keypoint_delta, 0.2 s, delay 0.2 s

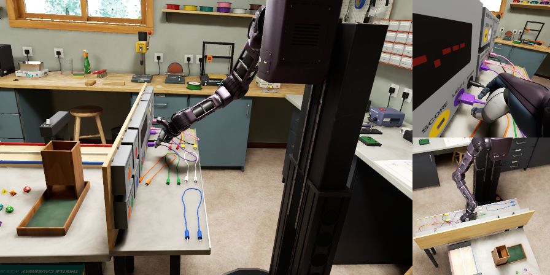R -186 533 1210, -54 84 -3, -8 -2 100, 11, tips 12 22 104, 12 56 106, 6 36 62, -9 33 56, -18 33 50. Base. Camera 611, 2 38 93, 100 -6 0

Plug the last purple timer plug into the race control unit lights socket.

R499499503499500511501500488t500507500i501489500m500499499l501499500 B500500500
